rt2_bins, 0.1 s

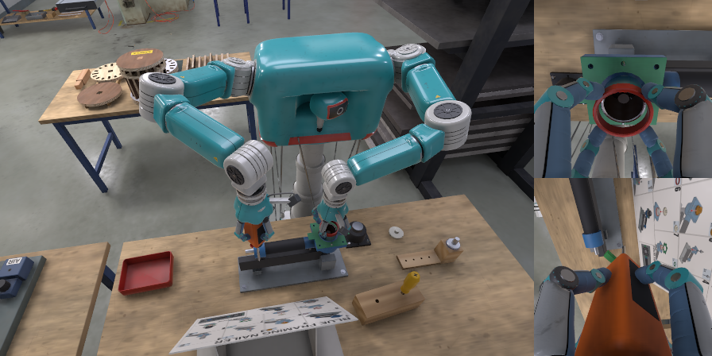R 517 -238 385, 0 -2 -100, 65 -76 1, 35, tips 0 -24 122, 24 0 122, 0 25 122, -24 0 122. L 422 -24 222, 0 1 -100, 76 -65 0, 53, tips 0 33 123, 33 0 123, 0 -34 123, -34 0 123. Base. Camera 895 -209 962, -68 1 -73, 7 100 -5

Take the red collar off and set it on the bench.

0 128 128 128 128 128 128 215 128 128 128 128 128 128 128 128 128 128 128 128 128 128 131 128 128 128 177 128 128 128 128 128 128 128 128 128 128 128 128 128 128 128
